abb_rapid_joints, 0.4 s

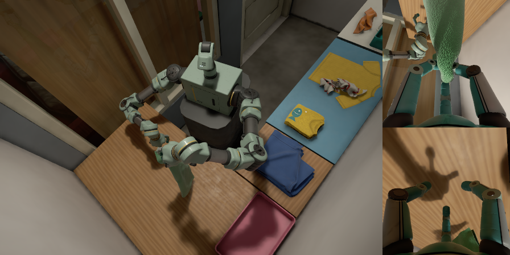R joints 60 43 -66 127 123 -133 19, 387 -192 879, 0 -1 -100, -30 95 -1, 68, tips 0 -42 147, 36 21 147, -36 21 147. L joints 111 28 -65 80 -96 107 69, 510 36 1301, 9 -63 -77, 80 51 -32, 5, tips 0 10 147, 12 -8 144, -5 -6 147. Torso joints 361. Base. Camera 674 439 2204, -32 -35 -88, -50 85 -16
T_ROB_R: MoveAbsJ [60.4,43.4,-65.9,127.2,122.8,-132.7,18.6], vmax, fine, tool0;
T_ROB_R: g_MoveTo 67.6;
T_ROB_R: Set_thumb [0.0,-41.6,146.5];
T_ROB_R: Set_index [36.2,21.1,147.0];
T_ROB_R: Set_middle [-36.2,21.0,146.8];
T_ROB_L: MoveAbsJ [110.6,28.0,-65.1,79.6,-95.9,107.0,69.1], vmax, fine, tool0;
T_ROB_L: g_MoveTo 5.3;
T_ROB_L: Set_thumb [0.0,9.7,146.6];
T_ROB_L: Set_index [12.1,-7.9,144.4];
T_ROB_L: Set_middle [-5.2,-5.9,147.0];
Set_torso [360.6];
Set_base [0.0,0.0,0.0];

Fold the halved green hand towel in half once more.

T_ROB_R: Set_thumb [0.0,-41.8,146.8];
T_ROB_R: Set_index [36.1,21.2,147.1];
T_ROB_R: Set_middle [-36.5,21.0,146.8];
T_ROB_L: MoveAbsJ [107.4,33.4,-65.9,86.3,-96.2,106.5,68.7], vmax, fine, tool0;
T_ROB_L: g_MoveTo 29.2;
T_ROB_L: Set_thumb [0.0,-17.9,127.9];
T_ROB_L: Set_index [-17.2,9.9,121.1];
T_ROB_L: Set_middle [26.1,15.0,116.0];
Set_base [0.1,0.0,0.0];
